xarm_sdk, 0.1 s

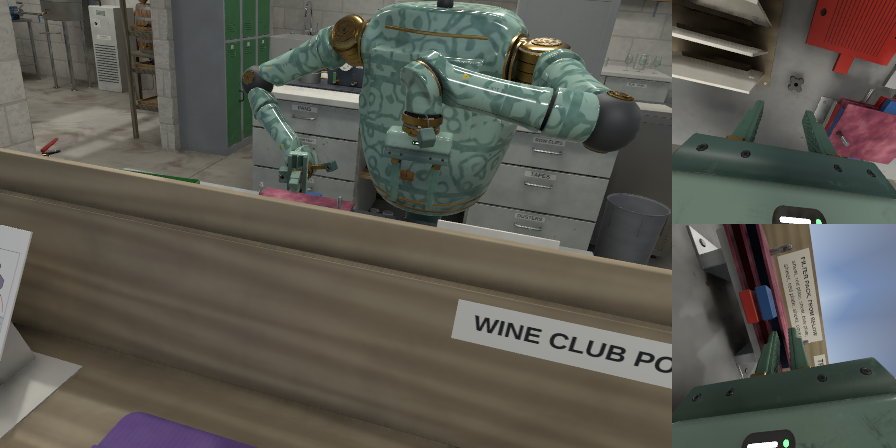R 367 -163 99, 82 58 1, -1 0 100, 14. L 415 163 191, 0 1 -100, 36 -93 -1, 55. Base. Camera 1197 553 527, -74 -52 -42, -60 80 7
right.set_servo_cartesian([367.0, -163.1, 99.3, 89.6, 0.0, 125.2])
right.set_gripper_position(108)
left.set_servo_cartesian([414.6, 163.4, 191.4, -179.6, 0.0, 20.8])
left.set_gripper_position(422)
base.move(0.0, 0.0, 0.0)

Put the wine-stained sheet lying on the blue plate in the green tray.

right.set_servo_cartesian([376.9, -155.7, 100.2, 89.9, -0.3, 125.2])
left.set_servo_cartesian([414.3, 163.2, 191.5, -179.6, 0.0, 20.8])
